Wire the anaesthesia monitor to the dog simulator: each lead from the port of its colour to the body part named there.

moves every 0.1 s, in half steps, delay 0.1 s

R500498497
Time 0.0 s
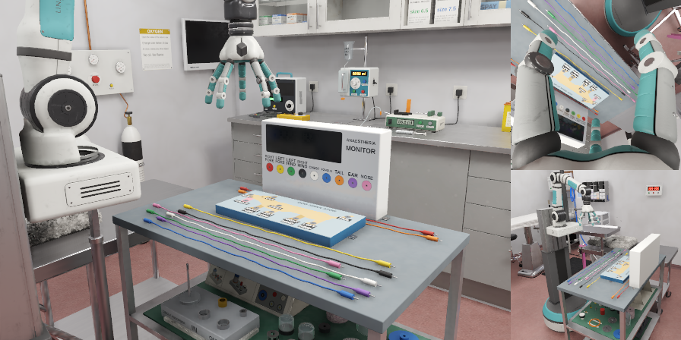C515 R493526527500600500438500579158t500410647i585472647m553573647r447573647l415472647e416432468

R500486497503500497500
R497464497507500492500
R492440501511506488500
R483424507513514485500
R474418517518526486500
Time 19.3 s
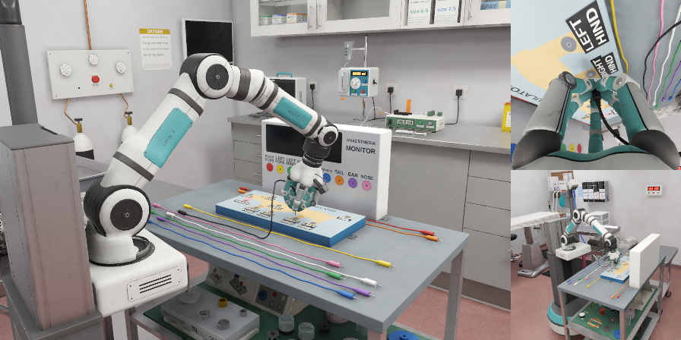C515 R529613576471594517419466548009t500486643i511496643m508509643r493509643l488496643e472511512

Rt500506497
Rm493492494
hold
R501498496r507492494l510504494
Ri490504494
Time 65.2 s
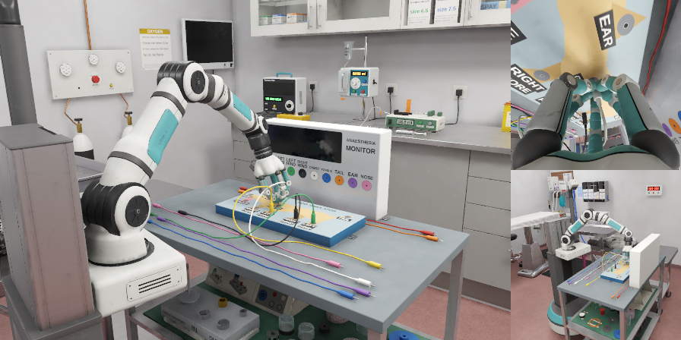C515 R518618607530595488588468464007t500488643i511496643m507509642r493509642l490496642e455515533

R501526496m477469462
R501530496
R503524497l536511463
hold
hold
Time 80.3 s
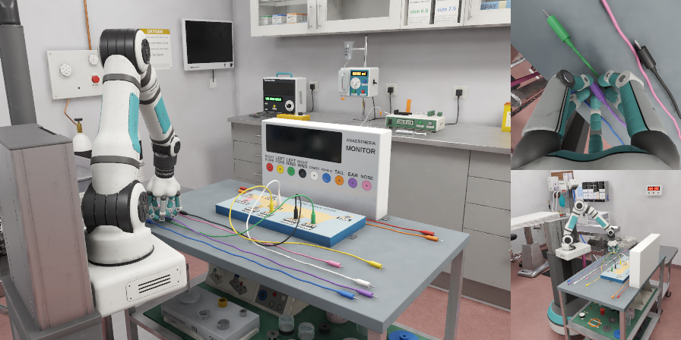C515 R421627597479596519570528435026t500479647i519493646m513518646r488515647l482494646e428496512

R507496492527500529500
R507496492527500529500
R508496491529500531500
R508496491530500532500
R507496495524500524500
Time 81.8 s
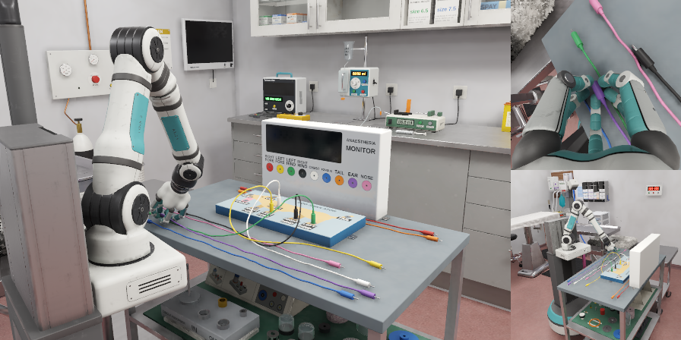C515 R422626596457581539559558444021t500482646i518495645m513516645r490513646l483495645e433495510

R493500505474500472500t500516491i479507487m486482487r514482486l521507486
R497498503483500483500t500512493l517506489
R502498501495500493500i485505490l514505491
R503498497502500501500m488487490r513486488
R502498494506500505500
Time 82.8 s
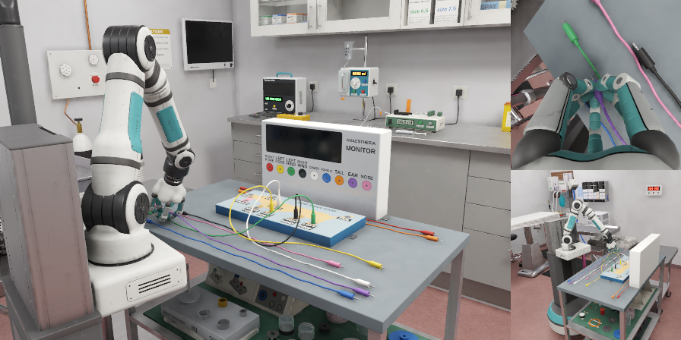C515 R422626597466588532565547440010t500488643i512495643m511511643r491509644l491496642e431495510

R503484497503500500500
R508466497507502498500
R520448496511502496500
R528434498514498493500
R546420506516494485500
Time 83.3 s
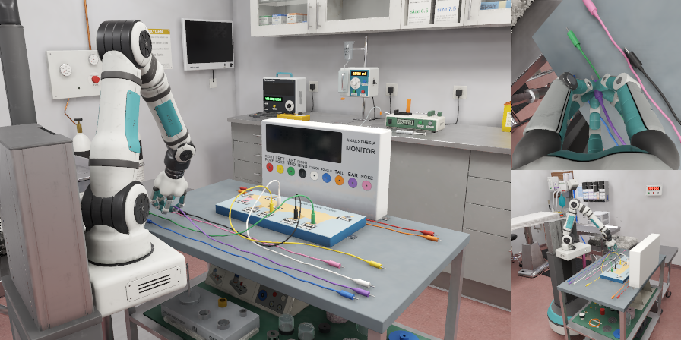C515 R426616597468586539566550443010t500488643i512495643m511511643r491509644l491496642e429492500

R560410513517490478500
R572410518515484474500
R578418523512482468500
R585426527507480461500
R588434530502478459500
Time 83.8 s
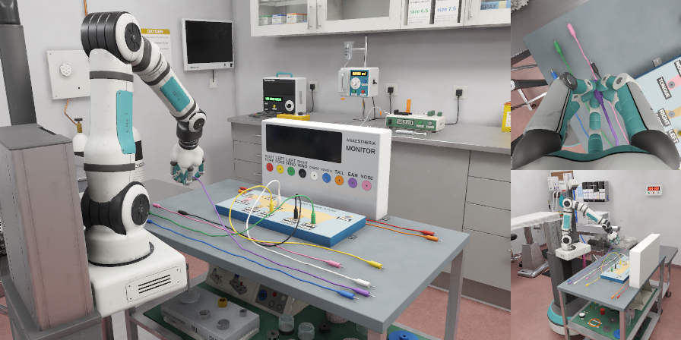C515 R447593603486587546585535461011t500488643i512495643m511511643r491509644l491496642e428489488

R594446535496478456500
R600458538491478452500
R604472539487476451500
R604488539483476450500
R603506540477478450500
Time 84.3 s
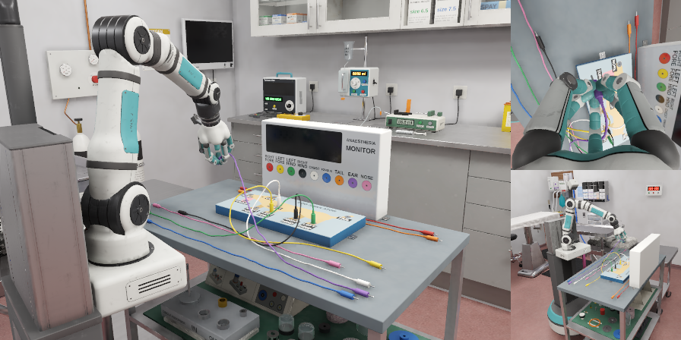C515 R472584612512591539598496479010t500488643i512495643m511511643r491509644l491496642e431491496

R602522542473480452500
R599540542473482455500
R593552539470484458500
R586564536471486464500
R577574533474488469500
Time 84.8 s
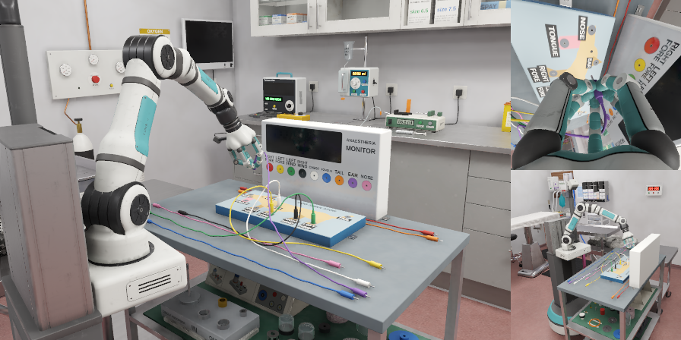C515 R503595624546587518588452505010t500488643i512495643m511511643r491509644l491496642e441503523

R561576525480492477500
R544570517485496484500
R526556510491498492500
R513544503496500499500
R504522498497500500500
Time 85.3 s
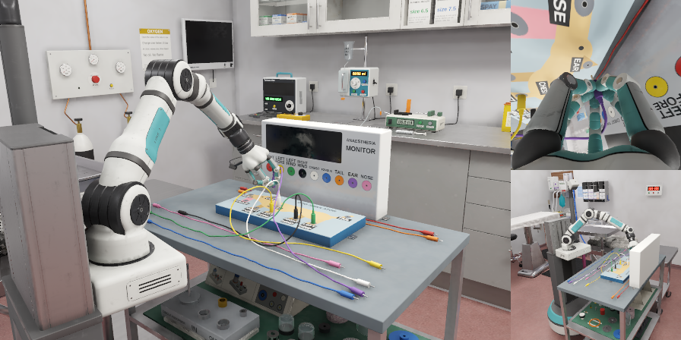C515 R514610629556582509581443515010t500488643i512495643m511511643r491509644l491496642e446514536

R500506497
hold
hold
hold
R498502499
R496506499
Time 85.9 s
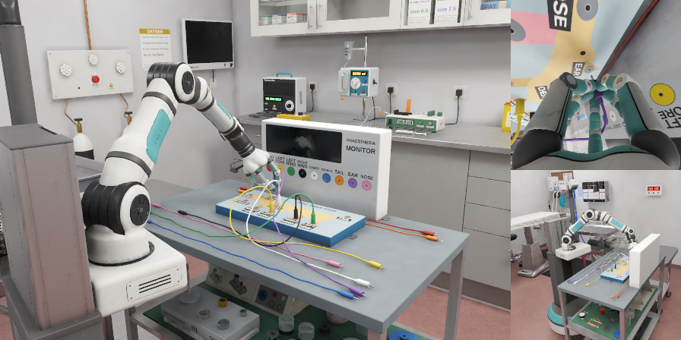C515 R515613629556582508581443516010t500488643i512495643m511511643r491509644l491496642e447516538

R497510497
R500512497
R500514497
R500512497
R500506497
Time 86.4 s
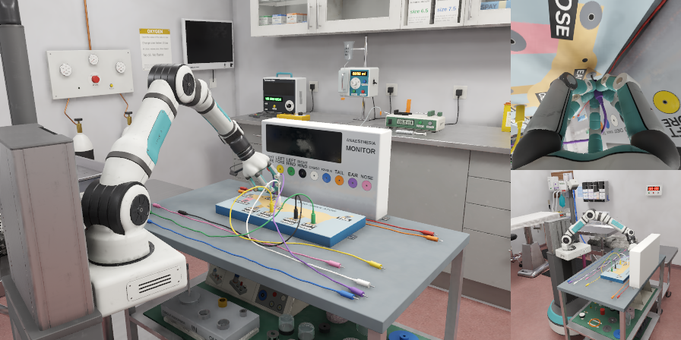C515 R514616629556582509581443516010t500488643i512495643m511511643r491509644l491496642e447517539

R500504497
hold
hold
R501504496t500513492i480507486m485483485r516482484l519507486
R501508496t500523483i468511471m478473470r523472468l530510471
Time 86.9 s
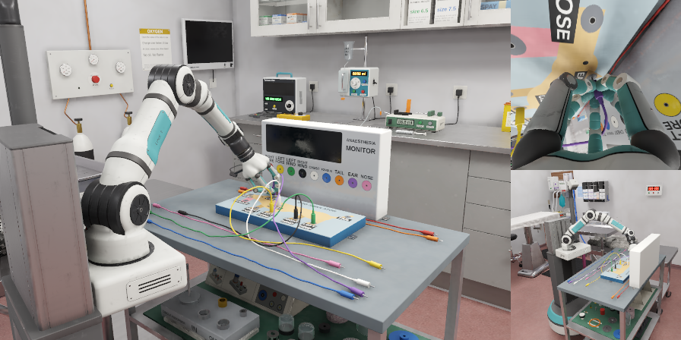C515 R514616629556582509581443516010t500488643i512496643m511511643r491509644l491497642e447517539

R500516497t500527478i464512464m475469463r525468460l535512464
R500524497i464512463m475469462r526468459l535512463
R501526496l535511464
R503532497
Rl535510464
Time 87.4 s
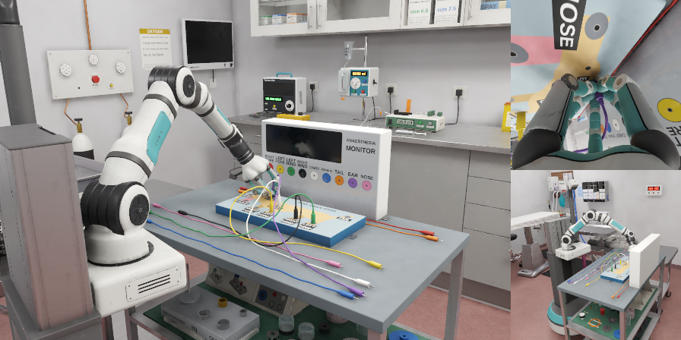C515 R514619629556582509581443516008t500491641i511497642m511510643r491509643l491498641e447518540

hold
R503524497499500502500
hold
hold
R504512498
R504504498
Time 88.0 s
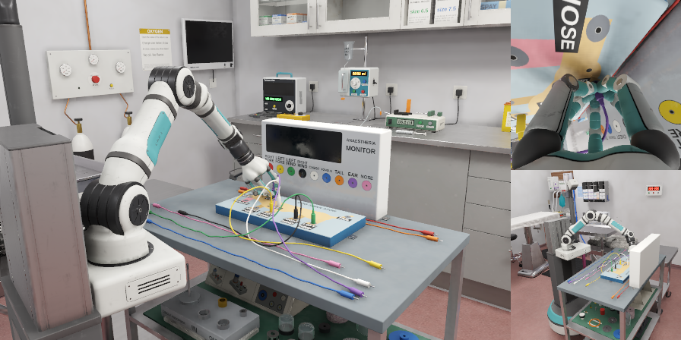C515 R514619629556582509581443516008t500492641i511498642m511510643r491509643l491499641e448518540

R503500497
R503496497i465511465m475470463r526468460l535510465
R503498497t500517488i472508477m479476475r521475473l527507477
Rt500501499i491502495m490492494r508492493l507501496
R503498497t500489505i507497504m500505503r498506503l491496505
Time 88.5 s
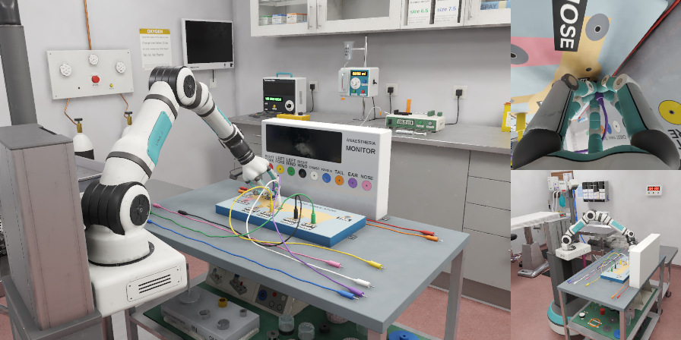C515 R514619629556583509581444516009t500490642i511497642m511510643r491509644l491498642e448518540

R503494497t500488505i510497505m501507503r496509503l488496505
R503486497t500488505i511497505m501508503r497509503l487496505
R500480497t500493503i507498503r497508502l493498503
R498484496i502499501m501502501l498499501
Rt500501500i499500500m501499500r499504501l501500500
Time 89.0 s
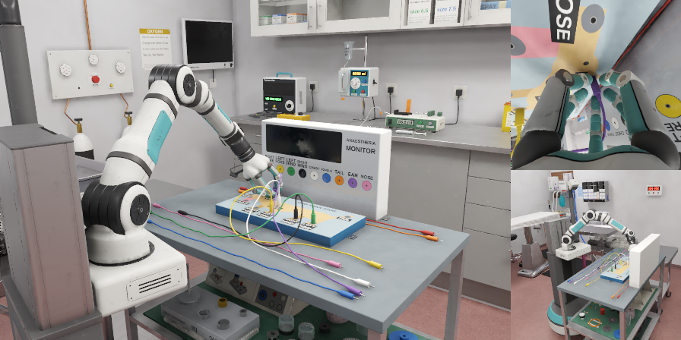C515 R514616629556583509581444516029t500477648i521493647m512518647r487519647l479493647e447517539

Rt500502499i499500499r500502500
Rr500501500
Rr500499500
hold
Rt500499500i501500500m500501500l499500500
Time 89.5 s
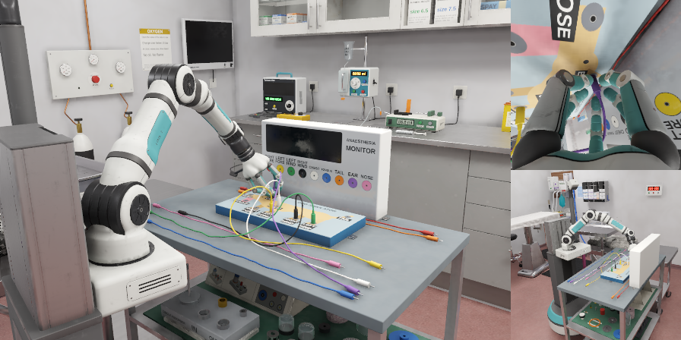C515 R514616629556582509581444516028t500479647i520493646m513517647r487520647l480493647e447517539

R495486496t500495500i504499500m502504500r498503499l496499500
R492468493504500498500t500494500i505498500m503505500r496505499l495498500
R492444488507500498500
R497424479508500497500r496504500l497499500
R513406467502494494500r498502500
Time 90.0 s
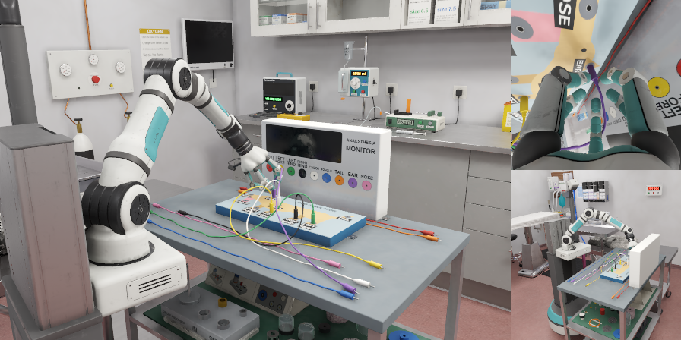C515 R513605627557581512580442514039t500473647i525492646m515522647r483523646l475492647e445510532

R531394456494484492500
R548400446479470487500r501499500
R559416442464456484500
R564436442454452483500
R567452445449452485500r501499500
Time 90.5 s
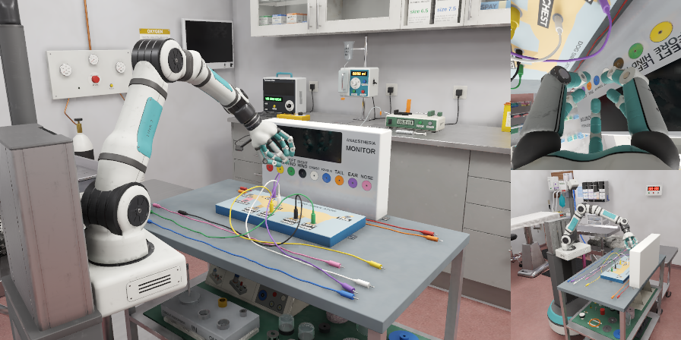C515 R527581613563577512563441551039t500473647i525492646m516522647r483523646l474492647e444501518

R569466446447452488500
R569476446447452491500
R569484446446454492500
R572492446444454494500
R576500447445454496500
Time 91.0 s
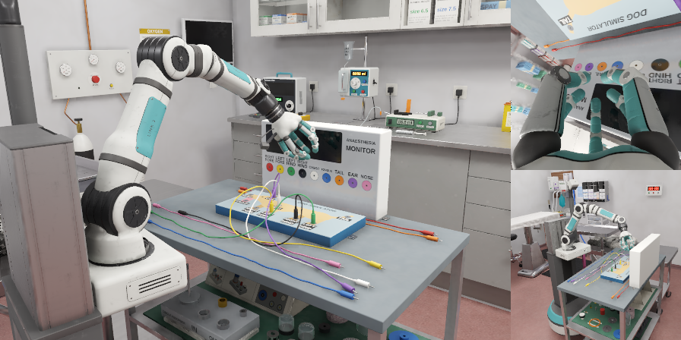C515 R546576598566575502525476594038t500473647i525492646m516522647r484522646l474492647e450501515

R577508446443456498500
R579514444443456501500
R583520442442456505500
R587526441444458506500
R590534441442458508500
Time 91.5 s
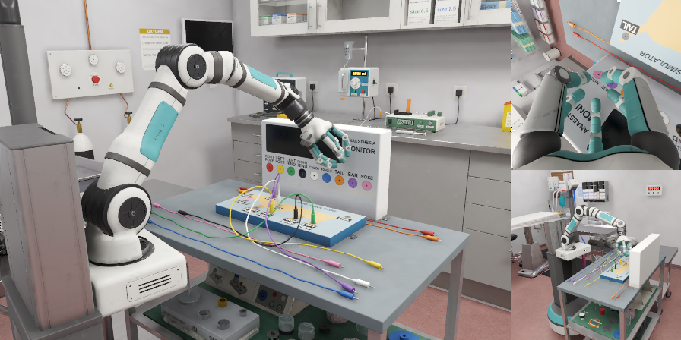C515 R569581583565575489483528594038t500473647i525492646m516522647r484522646l474492647e461507518

R591540439443458511500
R595546437446458513500
R597552436450460514500
R597556436453464514500
R595562440460470512500
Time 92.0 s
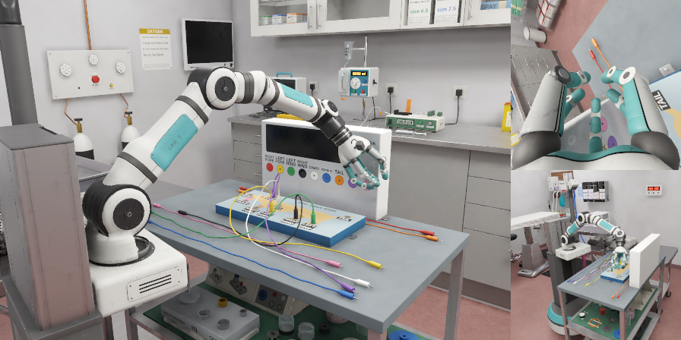C515 R592593568562575476450561561038t500473647i525492646m516522647r484522646l474492647e475518520

R591568442465474512500
R579566450474482509500
R564560461483490504500
R544548472
R527538481498502499500
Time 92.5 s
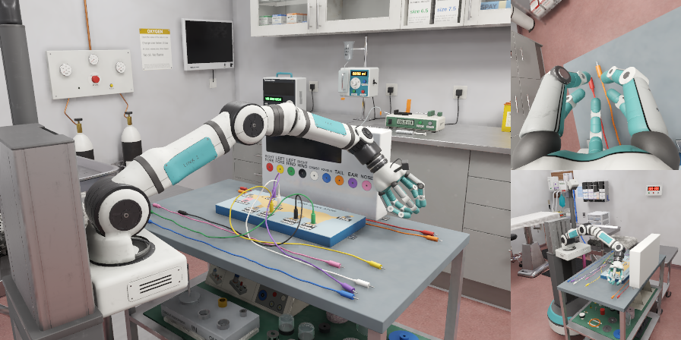C515 R615612554560574468435568534038t500473647i525492646m516522647r484522646l474492647e493542521

R512522492
hold
hold
hold
hold
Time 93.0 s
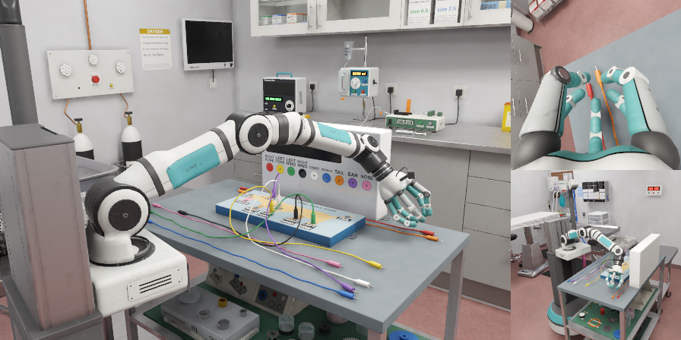C515 R617615553560573467436568535038t500473647i525492646m516522647r484522646l474492647e495545521

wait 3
R519508487
R540518476
R545526470
R540526476
R527526481
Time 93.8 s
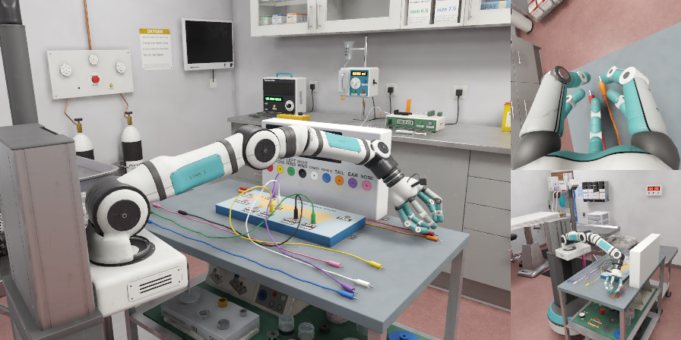C515 R626620548559573467436568535038t500473647i525492646m516522647r484522646l474492647e500559520

R516524488501498498500t500502500i499501500m499498500l502501500
R508518494t500505500i496502500m497495500r502497500l505502500
R503514497l505502500
R498510499t500505500i495501500m497496499r502497500l505502499
R497502497i496501500r503497500
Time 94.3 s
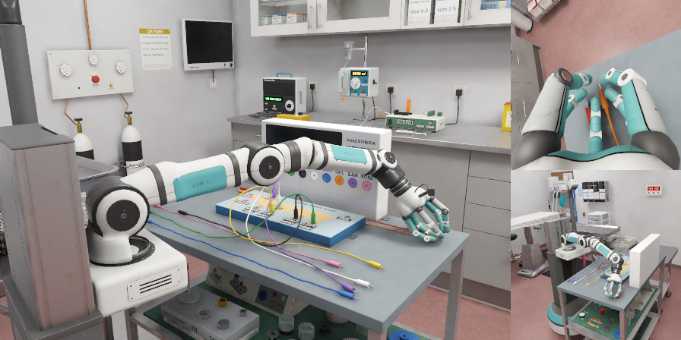C515 R629626547560573468436568535030t500478647i522493647m513517647r485519646l479493647e502565519

R497500497m498499500r503497501l502500500
R497500497t500502499i498501499m498498499r502499499l503501499
Rt500506497i492503496m494492496r505494496l509503496
R497500497t500500501i500500501m499500500r502499500l501500500
Rt500498501i501499501m499501501r502499501l498499501
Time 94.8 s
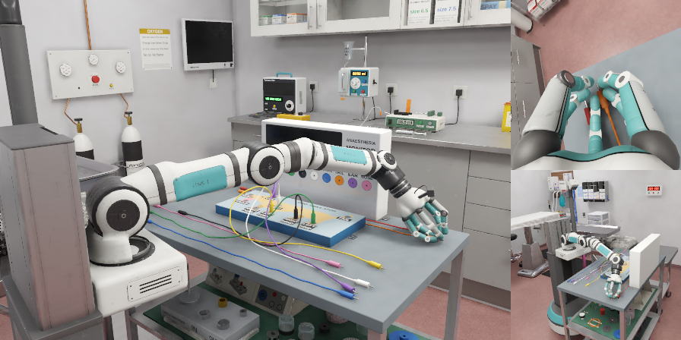C515 R629626547560573468436568535021t500483645i516495645m512513645r487516645l485495645e502565519

Rm499504501
Rt500499500r503500500
Ri501500500r503500500
Rm498502500
Rm497502500
R497500497
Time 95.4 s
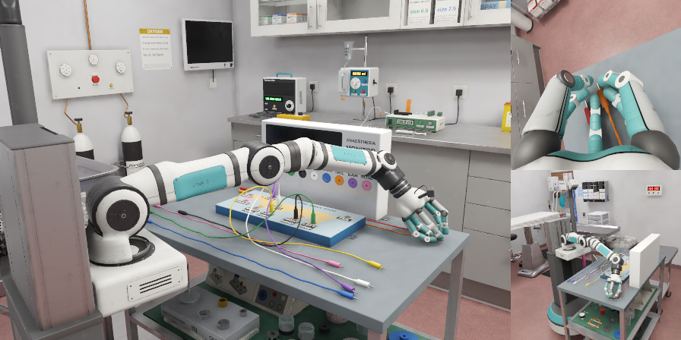C515 R629626547560573468436568535024t500480647i519494646m513516647r488516647l481494646e502564519

Rr503501499
R497500497
Rm496502500
R497500497
Rr504501499
R493500496500502500500m496503500
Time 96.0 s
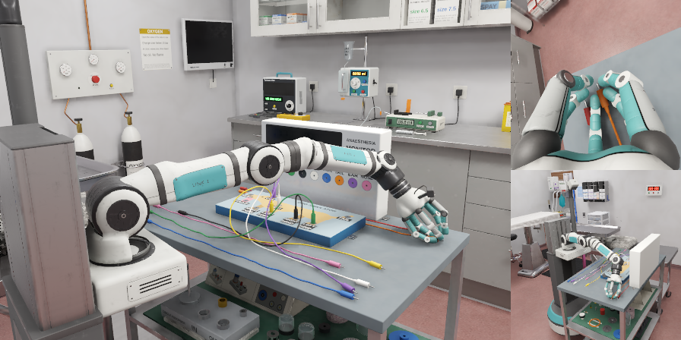C515 R628626547560573468436568535024t500480647i519494646m512516647r487516647l481494646e502564519

R488500492
R479500487500506500500
R468500479500510500500r504502500
R457500476500512500500
R447498472500514500500m496504501r505502500
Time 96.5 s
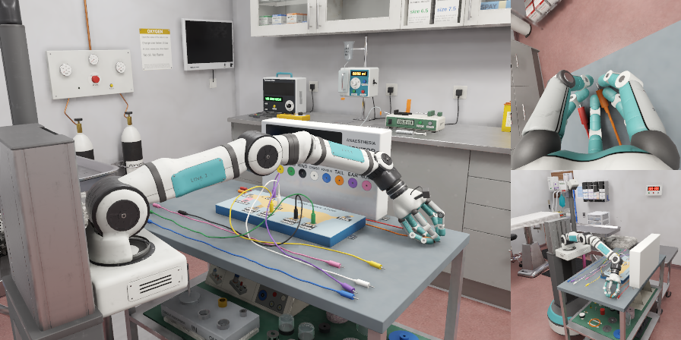C515 R623626543558573464438568539024t500480647i519494646m512515646r487515646l481494646e499552519

R441500470499516502500
R439500470499518502500
R437500471502518501500r506502499
R439500473502516501500
R443500474499516502500
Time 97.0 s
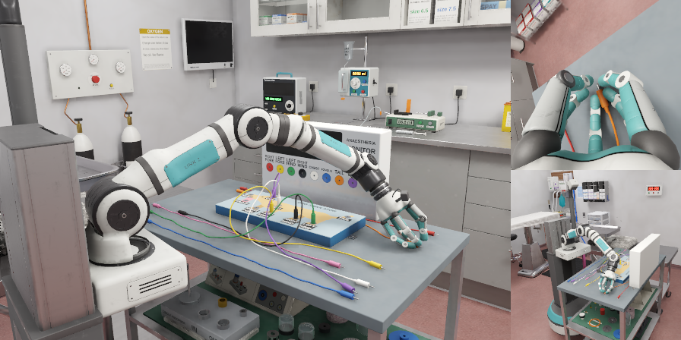C515 R607626536552573456444568548024t500480647i519494646m512516647r487516647l481494646e493537517

R450502478499514502500
R459502483500510500500r506502499
R471502488500508500500r507502499
R483502493m497503500
hold
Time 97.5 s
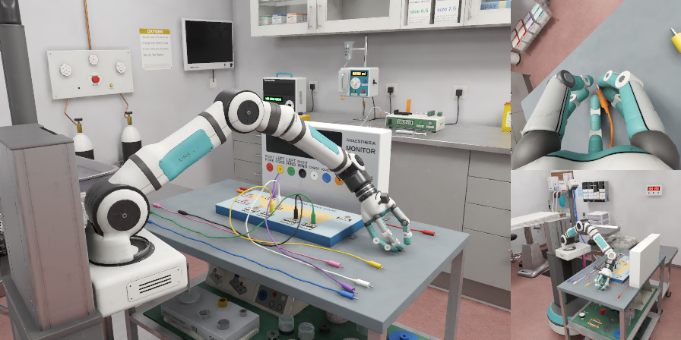C515 R596626531548573451449568553024t500480647i519494646m512516647r487516647l481494646e489531516

hold
hold
R498498499m496504499
hold
Rr507502498
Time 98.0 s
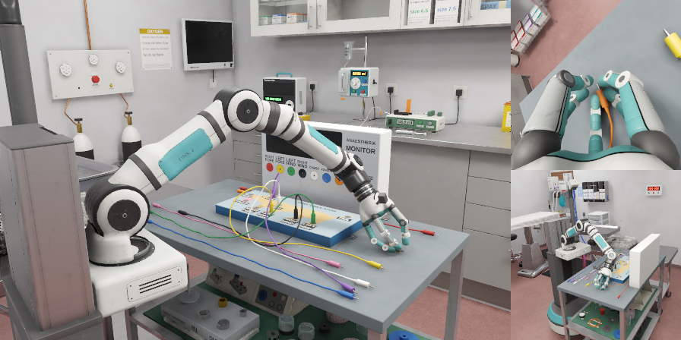C515 R596626531548573451449568553025t500480647i519494646m513517647r488516647l481494646e489531516

hold
R498498499
hold
Rm494502500r506501499
Rm494501500
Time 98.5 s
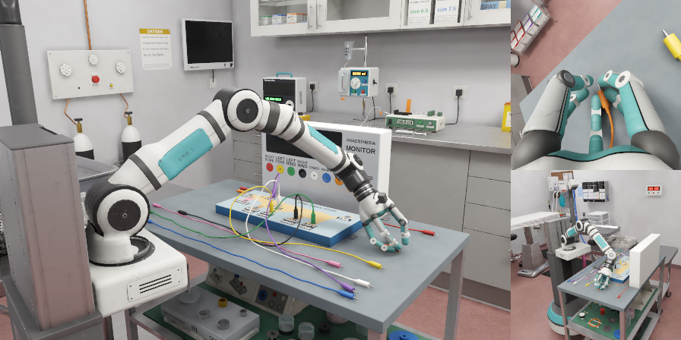C515 R596626531548573451449568553026t500480647i519494646m513518646r489517646l481494646e489530516

Rr506500499
Rt500496500i504499500m496504499r503503499l496499500
Rt500493500i507498500m498507499r501507499l493498500
Rm499508499r500508499
Rr500507499
Rm500507500r499506500
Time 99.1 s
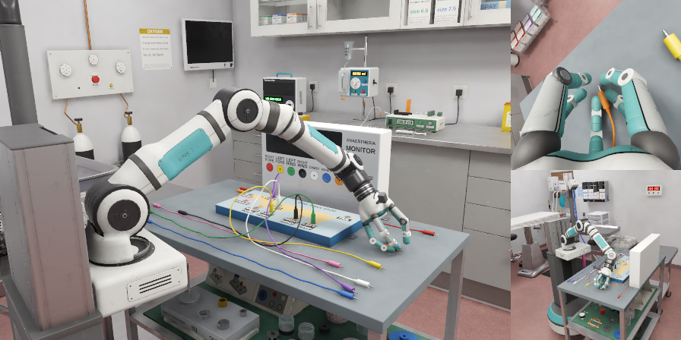C515 R596626531548573451449568553033t500474647i524492646m513520646r488520645l476492646e489530516

Rm500507501
R500496500m501506502r499505502
R501486498m501506502r498505502
R501476498504504501500m502505502r498504502
R498464499510510501500m502501501r498499501
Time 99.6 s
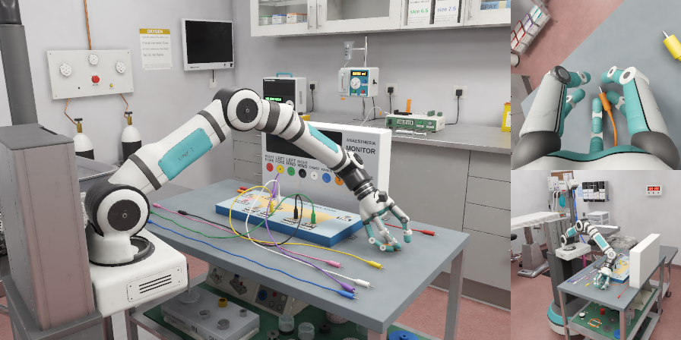C515 R596624531547573451449568553041t500473647i526492647m514526646r486525646l474492646e489529516

R497460500517520502500m501496500r499497500
R499464502527530505500m501495500r499496500
R500470500535536509500t500502500i498501500m500495500r500496500l502500500
R498474499541540514500t500502499i497501499m499497499r501497499l502501499
R498478499544540520500t500506497i491503496m495493496r505493496l508503496
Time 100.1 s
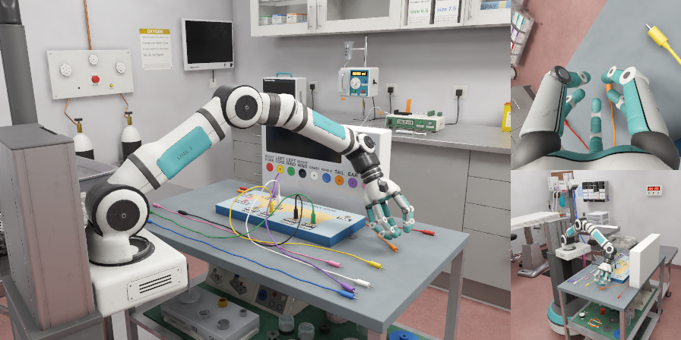C515 R595616532532586460463550578038t500474646i525492647m516522647r484522647l475492646e490529512

R498482499545538521500t500501500i499500500m499498500r501499500l501500500
R498488499542534521500t500504499i494502498m496494497r504495498l506502498
R498492499538528520500t500507497i491503495m493491495r506491495l510503496
R498496499531522516500t500498501i503499501m501502501r499502501l497499501
R497502500523514513500i506498503l494498503
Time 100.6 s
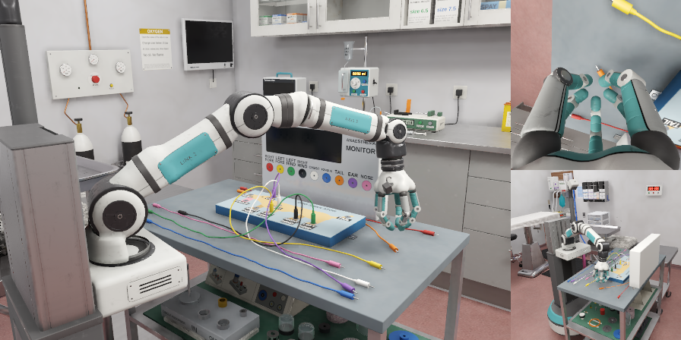C515 R594613533507599488484513598023t500480644i518494644m511515644r488516644l482494644e496533505

R497504500515508508500
Rr498503502
hold
hold
R496520499500498500500
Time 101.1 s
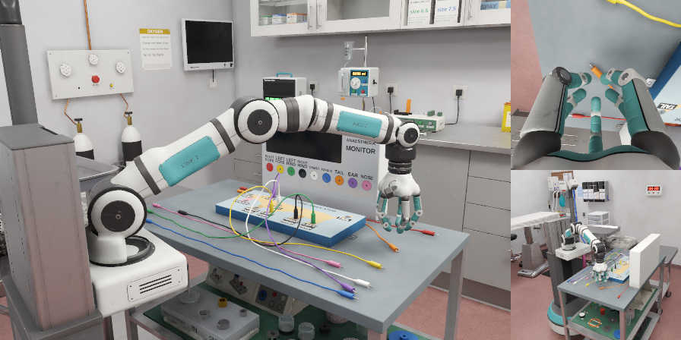C515 R594613534500600499491501600034t500475646i523493646m514520646r485520647l476492647e498535502

R496540499500494500500
R496548499500492500500
R496544499500494500500
R496536499
R496528499t500501500i499500500m500499500r501498500l502500500
